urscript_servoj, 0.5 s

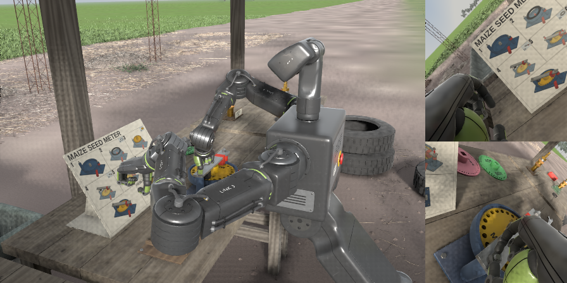R joints 110 14 -117 111 83 -102 156, 426 -115 101, 4 -8 -100, 44 -89 9, 5, tips 17 32 106, 19 60 108, 7 45 63, -10 43 56, -22 42 51. L joints 92 74 -81 135 52 -71 61, 454 252 202, 26 1 -96, -96 9 -26, 15, tips 17 -26 106, 17 -69 108, 6 -43 74, -10 -40 66, -22 -39 60. Torso joints 379. Base. Camera -180 1049 714, 40 -85 -35, -91 -42 -2
servoj([1.9113, 0.2451, -2.0355, 1.9394, 1.4566, -1.7822, 2.7292]) # right
rq_move(241) # right
set_thumb([0.017, 0.032, 0.106]) # right
set_index([0.019, 0.060, 0.108]) # right
set_middle([0.007, 0.045, 0.063]) # right
set_ring([-0.010, 0.043, 0.056]) # right
set_little([-0.022, 0.042, 0.051]) # right
servoj([1.6018, 1.2859, -1.4077, 2.3569, 0.9162, -1.2373, 1.0621]) # left
rq_move(214) # left
set_thumb([0.017, -0.026, 0.106]) # left
set_index([0.017, -0.069, 0.108]) # left
set_middle([0.006, -0.043, 0.074]) # left
set_ring([-0.010, -0.040, 0.066]) # left
set_little([-0.022, -0.039, 0.060]) # left
set_torso([0.379])
set_base([0.000, 0.000, 0.0000])

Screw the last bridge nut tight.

servoj([1.8968, 0.1897, -2.0352, 1.7868, 1.6441, -1.8373, 2.9000]) # right
rq_move(218) # right
set_thumb([0.017, 0.026, 0.108]) # right
set_index([0.018, 0.065, 0.108]) # right
set_middle([0.007, 0.044, 0.063]) # right
set_ring([-0.010, 0.041, 0.056]) # right
servoj([1.6035, 1.2874, -1.4064, 2.3586, 0.9194, -1.2377, 1.0616]) # left
set_ring([-0.010, -0.041, 0.065]) # left
set_little([-0.021, -0.039, 0.059]) # left
set_torso([0.378])
set_base([0.000, 0.000, -0.0002])
